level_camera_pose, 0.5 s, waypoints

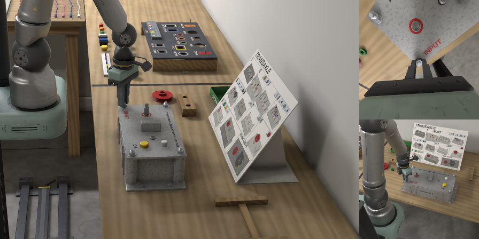R -133 836 1737, 0 100 0, -45 0 -89, 16. Camera 957, 3 46 89, 100 -6 0
R467709684500600500455500411016

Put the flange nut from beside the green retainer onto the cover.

R467709684500600500400500497000
